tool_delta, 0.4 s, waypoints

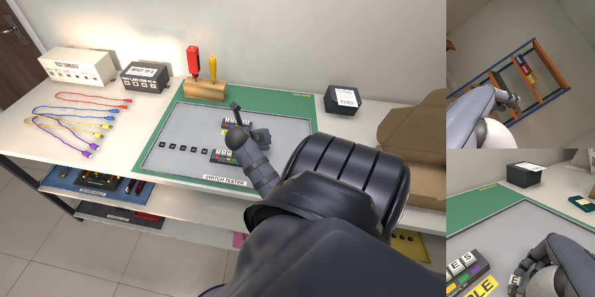R 114 600 543, -13 84 53, 97 0 24, 3, tips 15 33 125, 16 59 126, 7 43 73, -10 40 65, -21 39 59. L -600 83 15, -61 -13 78, 79 3 62, 96, tips 15 12 123, 21 -106 124, 4 -106 125, -13 -107 122, -28 -104 102. Base. Head -52 50. Camera 1479, 0 77 64, 100 0 0

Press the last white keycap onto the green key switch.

R504476467514500478497t501506498i501495498m500500496r500501496l500500496 L500500500 B500500500
